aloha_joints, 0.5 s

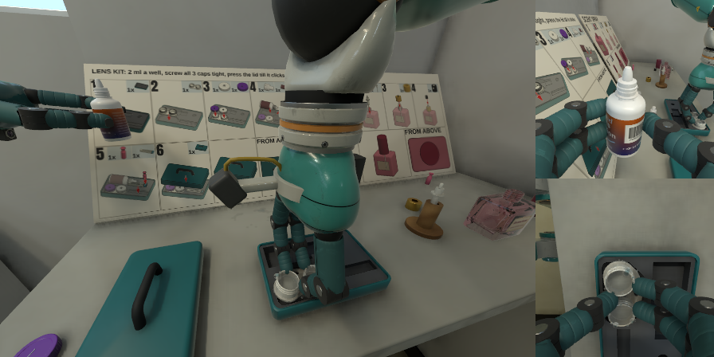R joints 102 52 -94 132 79 -71 100, 316 -92 35, -1 0 -100, 100 4 -1, 12, tips 0 -14 144, 12 14 146, -12 14 146. L joints 107 75 -120 95 -150 -54 -42, 501 131 184, 6 -98 -18, -100 -6 -1, 26, tips 0 22 145, 12 -21 146, -12 -21 146. Torso joints 445. Base. Head -14 26. Camera 194 -23 217, 87 -22 -44, -25 -97 0
[1.865, 1.301, -2.087, 1.658, -2.611, -0.947, -0.734, 0.20, 0.000, 0.022, 0.145, 0.012, -0.021, 0.146, -0.012, -0.021, 0.146, 1.772, 0.911, -1.639, 2.306, 1.379, -1.245, 1.753, 0.09, 0.000, -0.014, 0.144, 0.012, 0.014, 0.146, -0.012, 0.014, 0.146, 0.445, 0.000, 0.000, 0.000, -0.249, 0.450]

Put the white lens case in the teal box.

[1.865, 1.302, -2.087, 1.658, -2.611, -0.947, -0.734, 0.09, 0.000, 0.009, 0.141, 0.012, -0.012, 0.143, -0.012, -0.010, 0.143, 1.772, 0.911, -1.639, 2.306, 1.379, -1.245, 1.753, 0.15, 0.000, -0.018, 0.145, 0.012, 0.017, 0.146, -0.012, 0.017, 0.146, 0.445, 0.000, 0.000, 0.000, -0.249, 0.448]
